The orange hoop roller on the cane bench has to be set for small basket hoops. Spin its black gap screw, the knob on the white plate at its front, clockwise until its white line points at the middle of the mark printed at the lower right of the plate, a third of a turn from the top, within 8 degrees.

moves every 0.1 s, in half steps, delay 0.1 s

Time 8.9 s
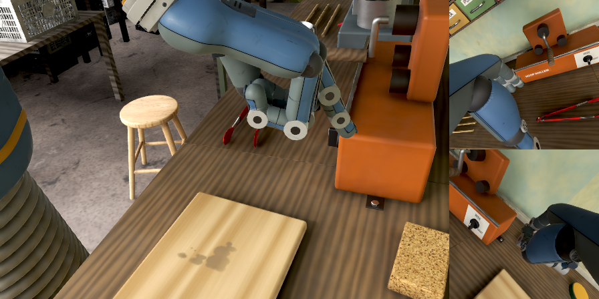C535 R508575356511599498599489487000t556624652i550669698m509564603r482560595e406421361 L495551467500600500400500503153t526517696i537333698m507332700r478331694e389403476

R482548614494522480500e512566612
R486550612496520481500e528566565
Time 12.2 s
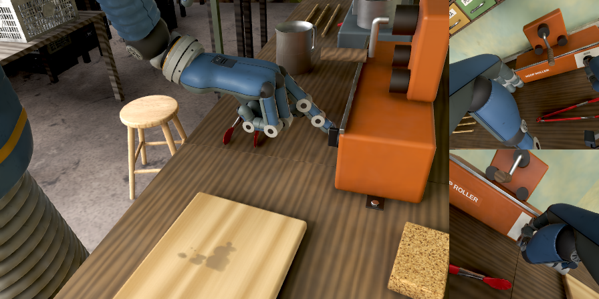C535 R514607402535593486586462465000t556624652i550668698m509564603r482560595e434468365 L495551467500600500400500503153t526517696i537333698m507332700r478331694e389403477

R490496475i498507495
R489496476i497505496
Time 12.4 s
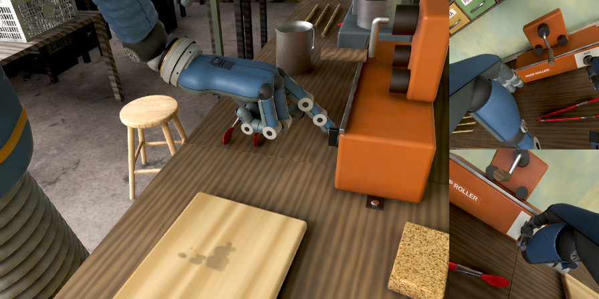C535 R513607401535593486586462466000t556624651i552671696m509564603r482560595e434468363 L495551467500600500400500503153t526517696i537333698m507332700r478331694e389403477

R490496479i497506496
R489500484i497504497
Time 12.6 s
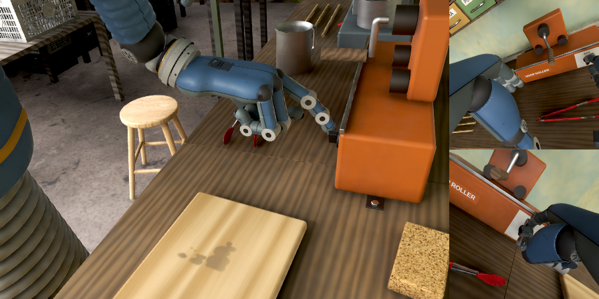C535 R513606399535593486586462466000t556624651i552675693m509564603r482560595e434467362 L495551467500600500400500503153t526517696i537333698m507332700r478331694e389403477

R491502487i497503498
R492504490i498505498
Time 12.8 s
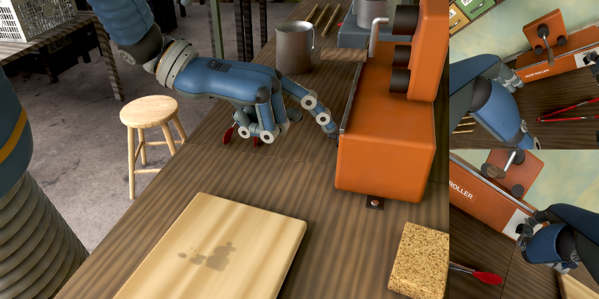C535 R512606397535593486586462465000t556624651i551678690m509564603r482560595e434467361 L495551467500600500400500503153t526517696i537333698m507332700r478331694e389403476

R494504491
R494506491i499501500 L497496498
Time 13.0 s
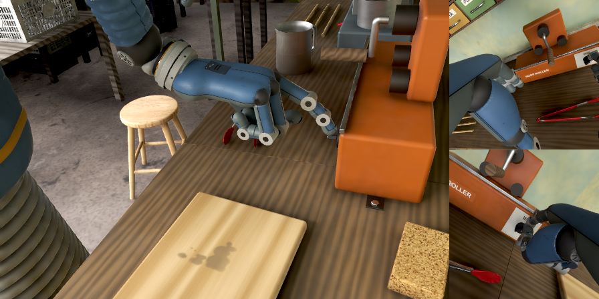C535 R511607397535593486586462465000t556624651i550681689m509564603r482560595e435467361 L495551467500600500400500503153t526517696i537333698m507332700r478331694e389403476

R495508492i499498501
R495512492i500497502
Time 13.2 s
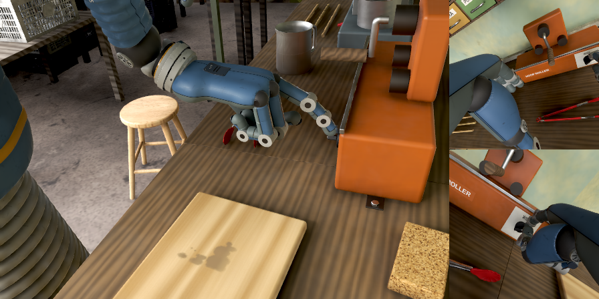C535 R511607396535592486586462465000t556624651i550684688m509564603r482560595e435468361 L495551467500600500400500503153t526517696i537333698m507332700r478331694e389403477

R496512495i500496502
R498512496i500496503
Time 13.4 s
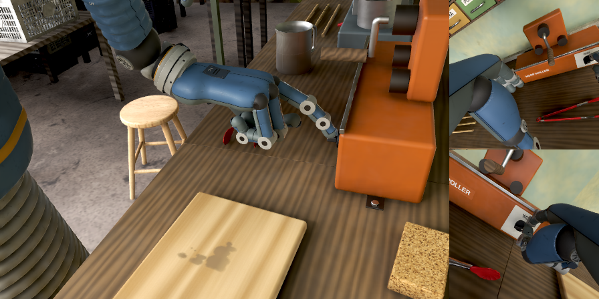C535 R511609396535592486585462465000t556624651i549683689m509564603r482560595e435468361 L495551467500600500400500503153t526517696i537333698m507332700r478331694e389403477

R498512499i500494503
R498510499i500493503
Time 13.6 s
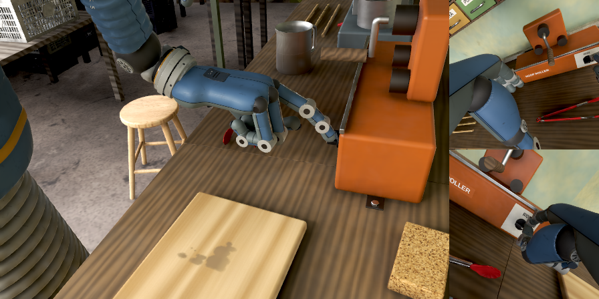C535 R511610395535592485585462464000t556624651i549682690m509564603r482560595e435469361 L495551467500600500400500503153t526517696i537333698m507332700r478331694e389403476

R498508499i500491504
Ri501492504
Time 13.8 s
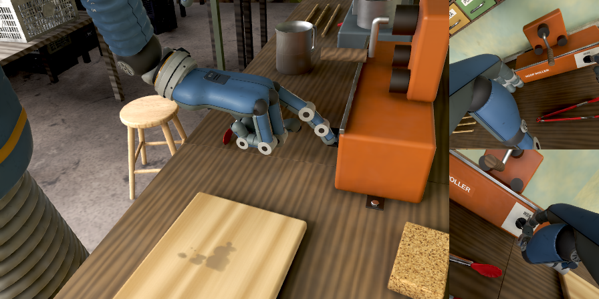C535 R511611395535592485585462464000t556624651i549680691m509564603r482560595e435470361 L495551467500600500400500503153t526517696i537333698m507332700r478331694e389403476

R496502500i501491504
Ri501490504
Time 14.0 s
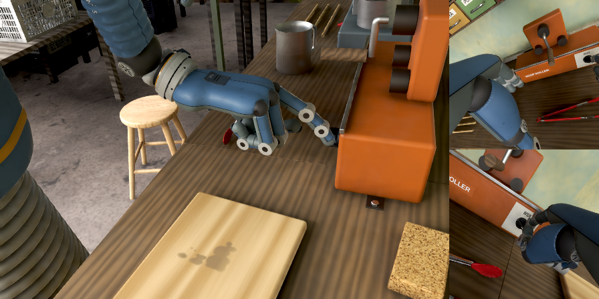C535 R511611395536592485585461464000t556624651i549679692m509564603r482560595e435471362 L495551467500600500400500503153t526517696i537333698m507332700r478331694e389403477

Ri501490504
R496502500i501489504
R491492499
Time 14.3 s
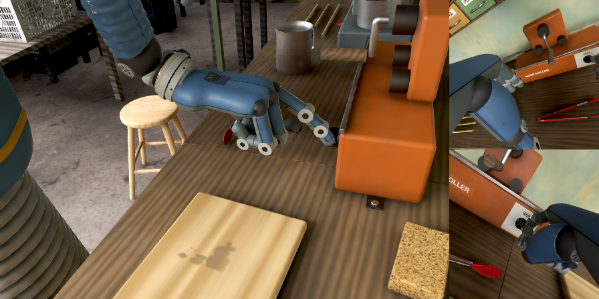C535 R511611395537592485584461464000t556624651i550678693m509564603r482560595e435471362 L495551467500600500400500503153t526517696i537333698m507332700r478331694e389403477

R487480499i500489504
R476466501
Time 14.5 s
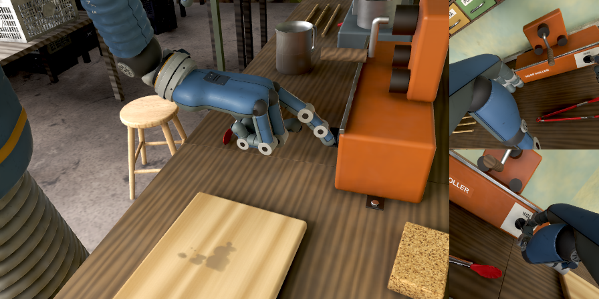C535 R511610395537592485584460464000t556624651i550676693m509564603r482560595e435471362 L495551467500600500400500503153t526517696i537333698m507332700r478331694e389403477

R465454504
R451444509i500503499
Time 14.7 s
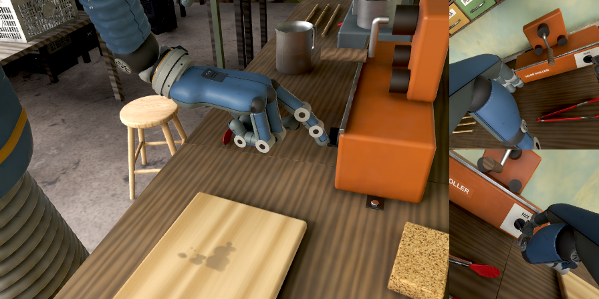C535 R510609395536592486585462464000t556624651i550668696m509564603r482560595e435468361 L496551467500600500400500503153t526517696i537333698m507332700r478331694e389403477

R438442515i500508497 L497496498
R433446519i500508497
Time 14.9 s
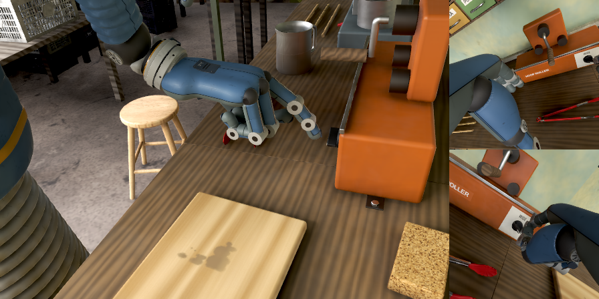C535 R506604396535592486585462464000t556624651i550667697m509564603r482560595e433463361 L495551467500600500400500503153t526517696i537333698m507332700r478331694e389403477

R438452520i500505498
R452464517
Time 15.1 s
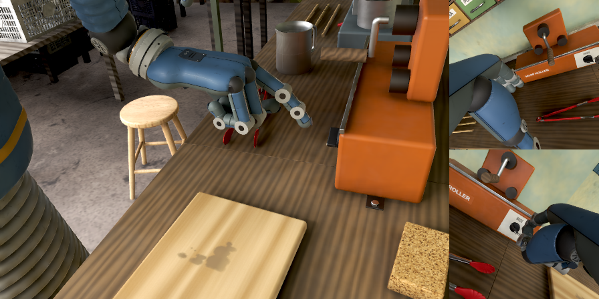C535 R500599398536592486585462464000t556624651i550673694m509564603r482560595e431459362 L495551467500600500400500503153t526517696i537333698m507332700r478331694e389403477

R464474512
hold
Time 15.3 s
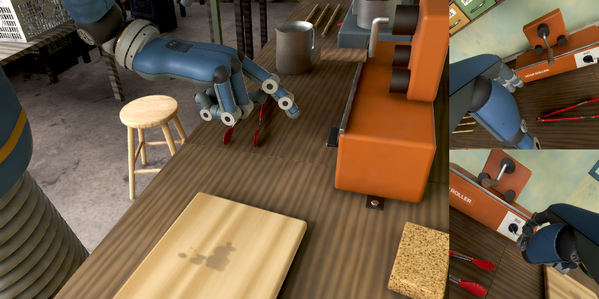C535 R495596399535592486585462464000t556624651i550675694m509564603r482560595e430456363 L495551467500600500400500503153t526517696i537333698m507332700r478331694e389403477

hold
R497496498
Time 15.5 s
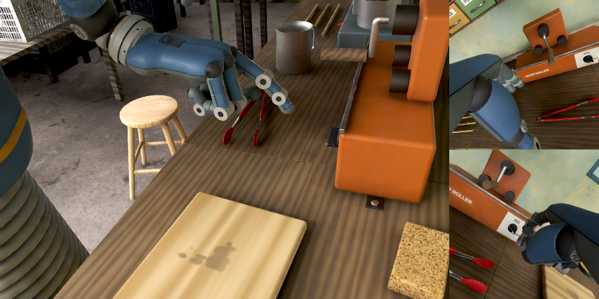C535 R493594400535592486585462464000t556624651i550675694m509564603r482560595e429454363 L495551467500600500400500503153t526517696i537333698m507332700r478331694e389403477

hold
hold
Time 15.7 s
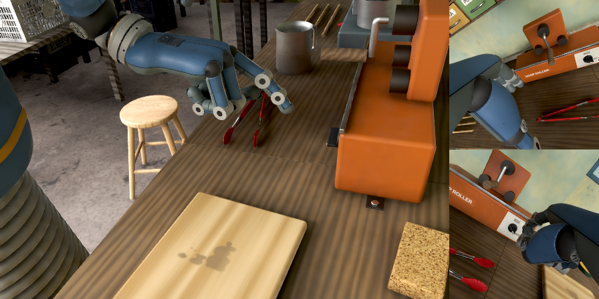C535 R493595400535593486585462464000t556624651i550675694m509564603r482560595e429454363 L495551467500600500400500503153t526517696i537333698m507332700r478331694e389403477

hold
hold
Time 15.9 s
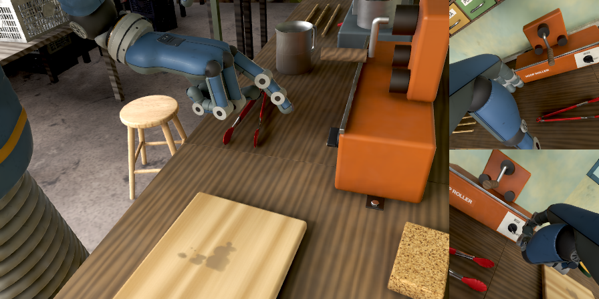C535 R493594400535593486586462464000t556624651i550675694m509564603r482560595e429454363 L495551467500600500400500503153t526517696i537333698m507332700r478331694e389403477

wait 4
R496498500
hold
hold
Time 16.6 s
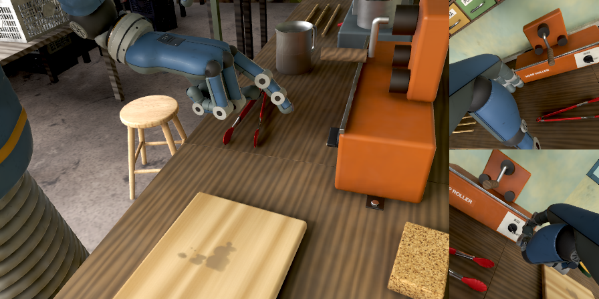C535 R493594400535593486586462464000t556624651i550675694m509564603r482560595e429454363 L495551467500600500400500503153t526517696i537333698m507332700r478331694e389403477

hold
hold
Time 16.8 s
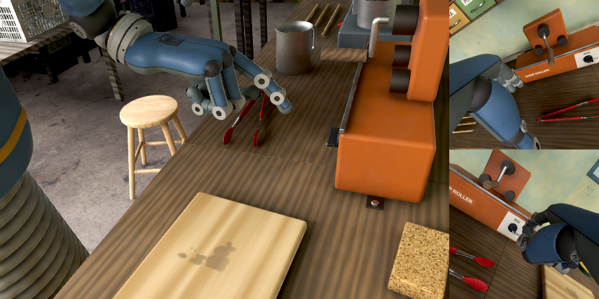C535 R493594401535593486586462464000t556624651i550675694m509564603r482560595e429454363 L495551467500600500400500503153t526517696i537333698m507332700r478331694e389403477

hold
hold
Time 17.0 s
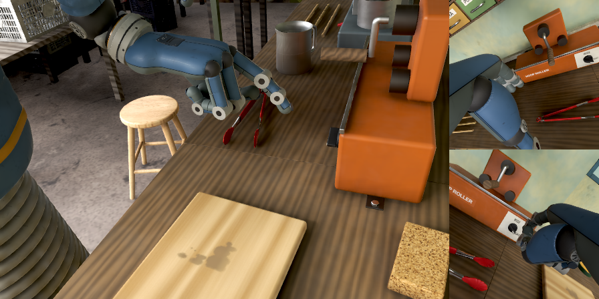C535 R493594401535593486586462464000t556624651i550675694m509564603r482560595e429454363 L495551467500600500400500503153t526517696i537333698m507332700r478331694e389403477

hold
hold
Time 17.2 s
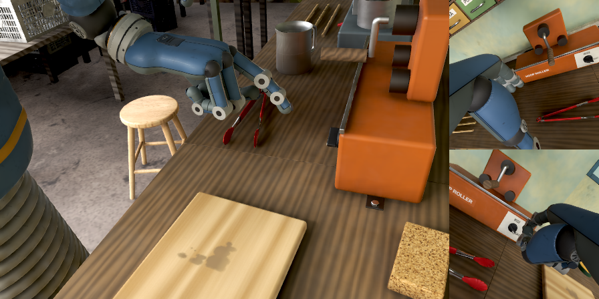C535 R493595400535593486586462464000t556624651i550675694m509564603r482560595e429454363 L495551467500600500400500503153t526517696i537333698m507332700r478331694e389403477

hold
hold
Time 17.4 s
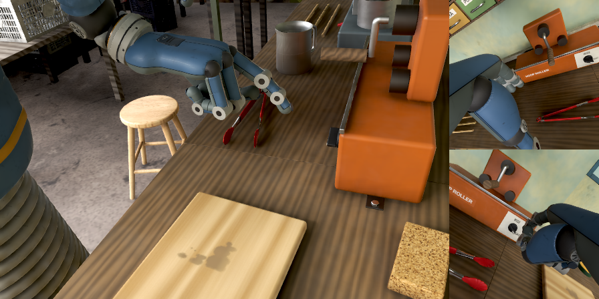C535 R493595400535593486586462464000t556624651i550675694m509564603r482560595e429454363 L495551467500600500400500503153t526517696i537333698m507332700r478331694e389403477

done
